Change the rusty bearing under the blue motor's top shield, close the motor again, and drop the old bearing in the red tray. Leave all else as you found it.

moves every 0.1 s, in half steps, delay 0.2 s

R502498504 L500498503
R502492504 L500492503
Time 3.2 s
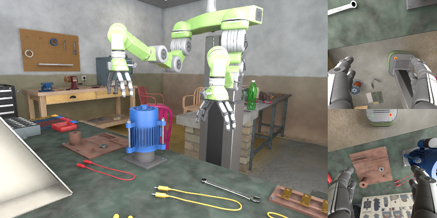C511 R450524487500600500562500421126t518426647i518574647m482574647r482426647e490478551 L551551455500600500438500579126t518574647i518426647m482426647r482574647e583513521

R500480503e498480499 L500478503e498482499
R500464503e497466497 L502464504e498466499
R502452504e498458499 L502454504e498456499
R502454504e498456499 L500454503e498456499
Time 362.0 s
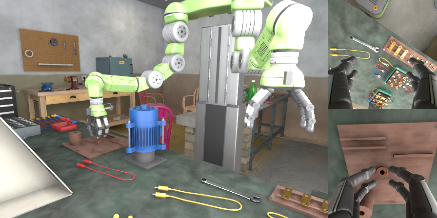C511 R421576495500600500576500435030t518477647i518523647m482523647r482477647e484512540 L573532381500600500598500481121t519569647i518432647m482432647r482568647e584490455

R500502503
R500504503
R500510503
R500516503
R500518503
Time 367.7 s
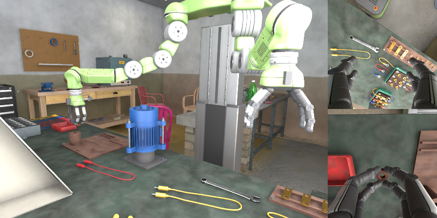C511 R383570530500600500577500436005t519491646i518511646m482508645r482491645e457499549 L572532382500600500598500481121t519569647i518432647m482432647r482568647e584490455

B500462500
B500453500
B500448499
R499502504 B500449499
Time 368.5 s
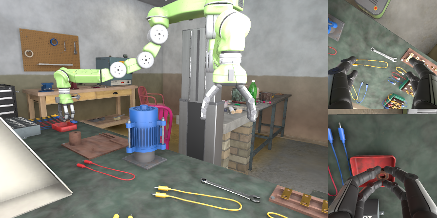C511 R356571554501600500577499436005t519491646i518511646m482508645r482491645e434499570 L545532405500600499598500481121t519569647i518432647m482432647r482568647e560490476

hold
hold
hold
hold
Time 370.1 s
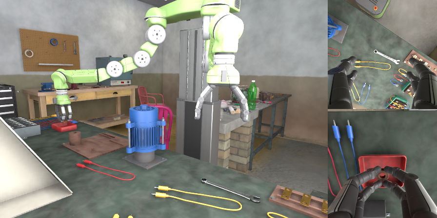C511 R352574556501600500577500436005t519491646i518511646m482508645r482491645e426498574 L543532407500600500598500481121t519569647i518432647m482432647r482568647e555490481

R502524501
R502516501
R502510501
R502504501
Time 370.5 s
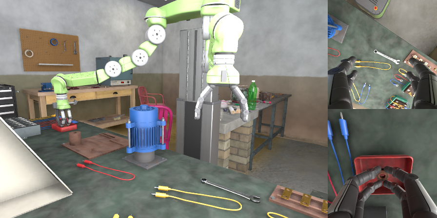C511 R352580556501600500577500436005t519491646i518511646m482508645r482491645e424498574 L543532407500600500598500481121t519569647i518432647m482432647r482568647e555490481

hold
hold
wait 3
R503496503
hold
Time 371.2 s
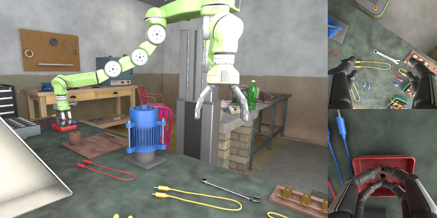C511 R351581556500600500577500436005t519491646i518511646m482508645r482491645e424498573 L543532407500600500598500481121t519569647i518432647m482432647r482568647e555490481

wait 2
Rt499506497i500490496m500493497r500507497
Rt499498499i500499498m500502499r500499499
Rt499490500i500508500m500511501r500489501
Rt499487501i500511501m500515502r500486502
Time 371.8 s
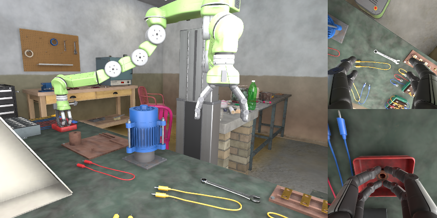C511 R351581556500600500577500436005t519490646i518512646m482508645r482491645e424498574 L543532407500600500598500481121t519569647i518432647m482432647r482568647e555490481

Rt500488501i500512502m500514502r500485502
Rt500494501i500507501m500508501r500492501
Rm500503500r500497500
hold
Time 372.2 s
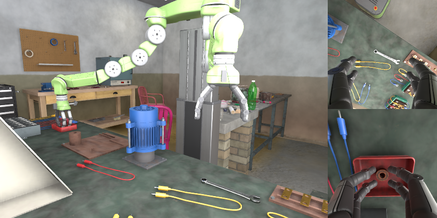C511 R351581556500600500577500436029t518477646i518522647m482522646r482478647e424498574 L543532407500600500598500481121t519569647i518432647m482432647r482568647e555490481

Rt500501500
hold
Rt500497500i500503500m500503500r500497500
R503496503t500491500i500508500m500509500r500492500
R503490503t500490500i500509500m500509500r500491500
R503480500
R503468500
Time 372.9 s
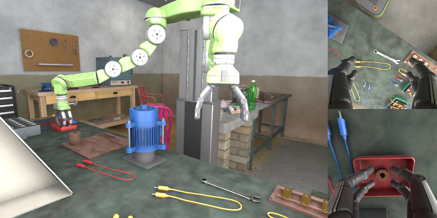C511 R352581556500600500577500436040t518471647i518528647m482528646r482472647e424498574 L543532407500600500598500481121t519569647i518432647m482432647r482568647e555490481

R503446500
R506424500
R518414492
R531412479
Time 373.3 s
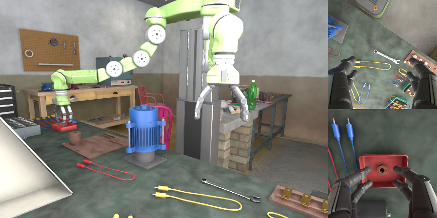C511 R352572556500600500577500436050t518467647i518533647m482533646r482467647e426498574 L543532407500600500598500481121t519569647i518432647m482432647r482568647e555490481

R549424465
R565440453
R575456444
R579468439
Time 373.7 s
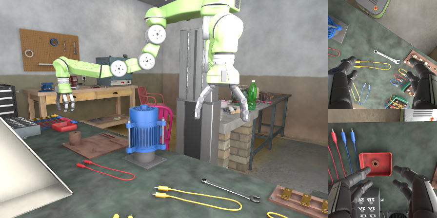C511 R359555550499600500577500436050t518467647i518533647m482533646r482467647e432498573 L543532407500600500598500481121t519569647i518432647m482432647r482568647e555490481

R582480439
R581486440
R577492445
R569496451
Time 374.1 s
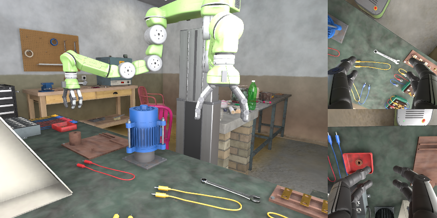C511 R376548537499600500577501436050t518467647i518533647m482533646r482467647e444500570 L543532407500600500598500481121t519569647i518432647m482432647r482568647e555490481

R549498465
R528500480
R514500491
R504500498
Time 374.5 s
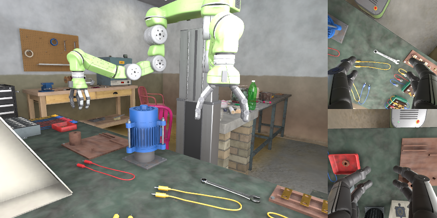C511 R389547528500600500577500436050t518467647i518533647m482533646r482467647e452502567 L543532407500600500598500481121t519569647i518432647m482432647r482568647e555490481

R502500501
hold
hold
hold
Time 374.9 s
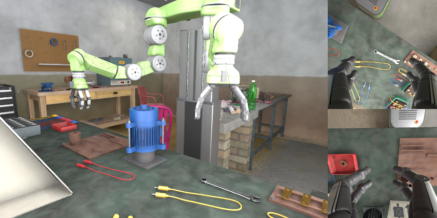C511 R390548527500600500577500436050t518467647i518533647m482533646r482467647e453502567 L543532407500600500598500481121t519569647i518432647m482432647r482568647e555490481

hold
R500500503
hold
hold
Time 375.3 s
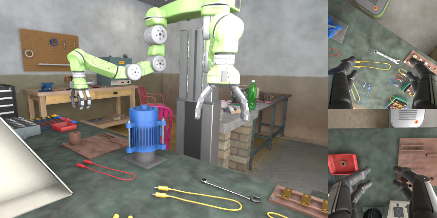C511 R390548527500600500577500436050t518467647i518533647m482533646r482467647e453502567 L543532407500600500598500481121t519569647i518432647m482432647r482568647e555490481

hold
hold
hold
hold
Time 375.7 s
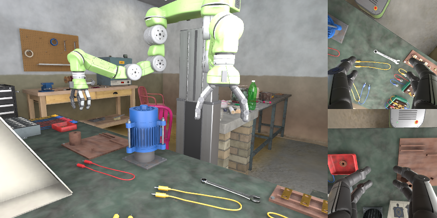C511 R390548527500600500577500436050t518467647i518533647m482533646r482467647e453503567 L543532407500600500598500481121t519569647i518432647m482432647r482568647e555490481

done
